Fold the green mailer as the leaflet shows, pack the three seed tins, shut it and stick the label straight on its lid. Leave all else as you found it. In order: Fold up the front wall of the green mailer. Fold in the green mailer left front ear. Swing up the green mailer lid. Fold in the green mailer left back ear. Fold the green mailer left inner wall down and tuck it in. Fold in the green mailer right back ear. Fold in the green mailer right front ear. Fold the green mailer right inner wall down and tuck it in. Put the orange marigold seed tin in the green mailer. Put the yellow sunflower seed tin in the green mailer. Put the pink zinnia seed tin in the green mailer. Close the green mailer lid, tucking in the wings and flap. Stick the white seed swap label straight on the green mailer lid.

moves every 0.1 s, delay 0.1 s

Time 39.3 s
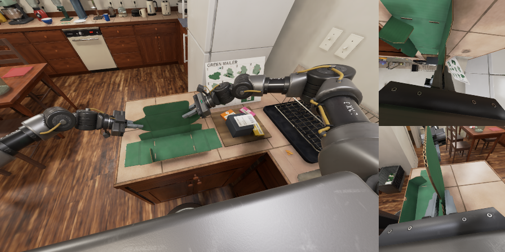C552 R494613352415552490479484597003e606555330 L444623343581552527478484596002e361575268 E488552

hold
hold
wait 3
R499501501
hold
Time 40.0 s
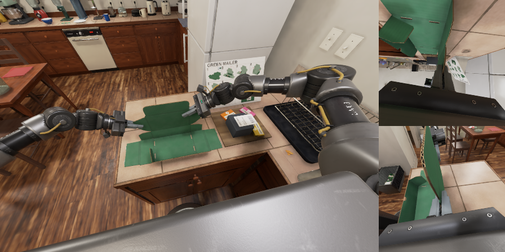C552 R494613353415552490479484597002e607555330 L444623344581552527478484596002e361575268 E488552

hold
hold
L500500501500500500500
hold
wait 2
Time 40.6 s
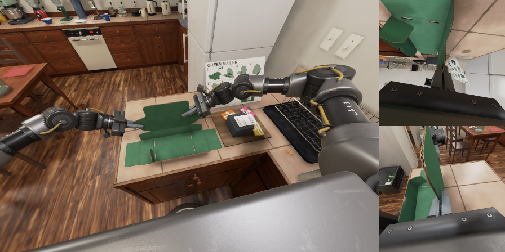C552 R494613353415552490479485597002e606555329 L444623343581552527478485596002e361575268 E488552

hold
hold
L500500500
hold
L500500500500500500524
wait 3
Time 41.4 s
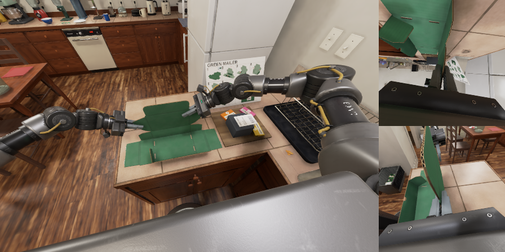C552 R494613352415552490479485597002e606555329 L444623343581552526478485596026e361575268 E488552

hold
hold
L496498498
L482490493
L468485491503502501474
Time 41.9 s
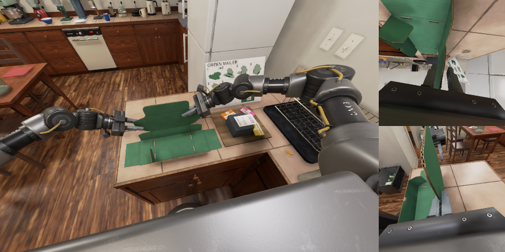C552 R494613352415552490479485597002e606555329 L443622343581552526479485596026e359574266 E488552

L467492496516509506500
L473504505529516511500
L478512510535519514500
L482516511535519515500
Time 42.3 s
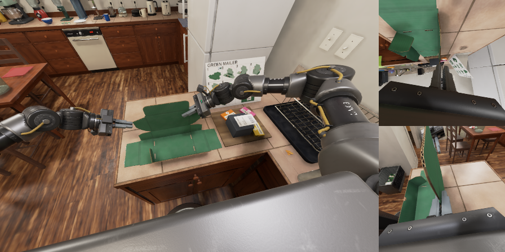C552 R494613353415552490479485597002e607556330 L431620343580553529496456590000e356570263 E488552

L488521509535518515500
L492524508536518515500
L496526507536518515500
R500501500 L499526507536519515500e504507504
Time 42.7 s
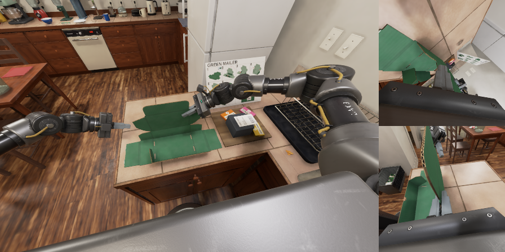C552 R494613353415552490479485597002e606556330 L426630347577553535530421553000e357573263 E488552

L503526507535519515500
L507525507535519514500
L512523506535518514500
L517521505532516513500
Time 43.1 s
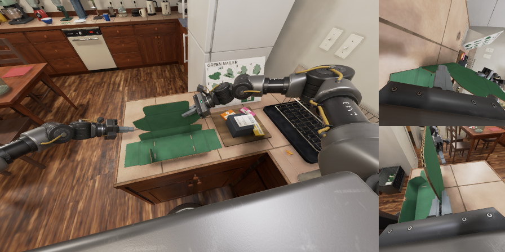C552 R494613353415552490479485597002e606556330 L428640349577549540554416498000e360577265 E488552

L520518505519509508500
L521515501507503503500
L515509485
L512504468
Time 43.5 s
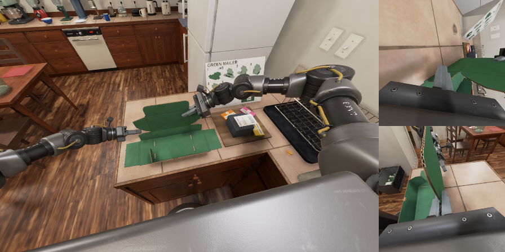C552 R494613352415552490479485597002e606555329 L436647350577547542560425472000e363582266 E488552

L515500463
L526499468
L536500480e503505501
L541500492
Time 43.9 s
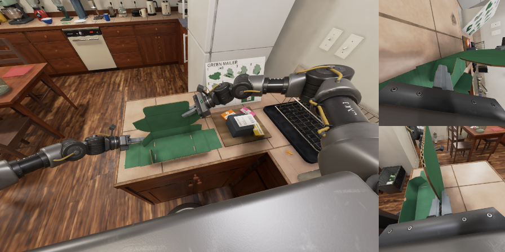C552 R494613352415552488478485596002e606556330 L444648337577547543561426472000e360584262 E488552

L540500506
L533500516
L524499522
L516499523
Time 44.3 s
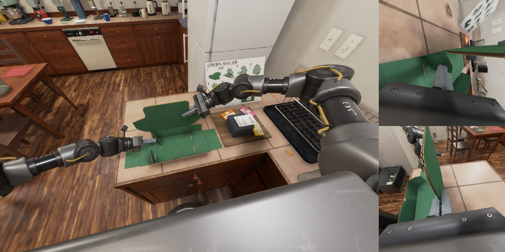C552 R494613353415552489479485597002e606556330 L459648340577547543561425472000e367587270 E488552

L508500520
L502497512497498499500
L493483493488489498500
L484469475479481498500
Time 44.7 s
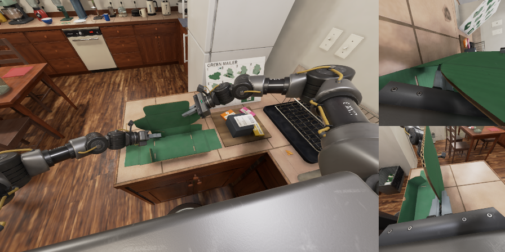C552 R494613353415552491480484597002e607556329 L462647346577548543561424477000e369586272 E488552

R499500501496499499500 L473466464474477497500
R498500503493499498500 L467472463474477497540e471468475
R498500506491499498500 L463481463473476497540e474467475
R498500508491499498500 L462489462473477497540
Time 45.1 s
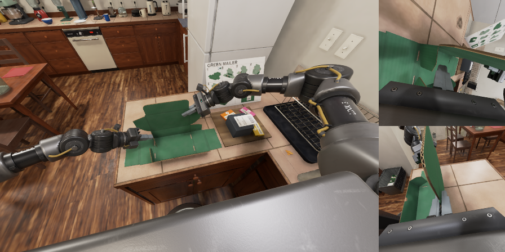C552 R494613354416552487479491597002e604555331 L450634332564562546557422525000e356573262 E488552

R498501508492500498500 L465496457473477497540
R498501506493500498500 L468500453473477497540
R499501502495500498500 L469503451472476497540
L469505452472476497532
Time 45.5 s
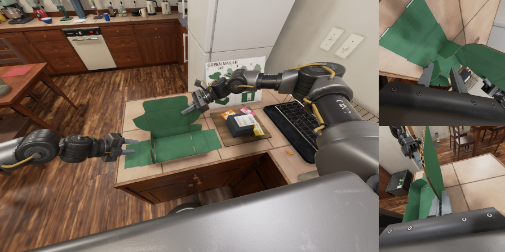C552 R493613357417553480478503598002e600555332 L436632314552575539538438569055e349565250 E488552

L467512456472477497500
L464520462472477497500
L462529471472477497500
L465532481475479497500
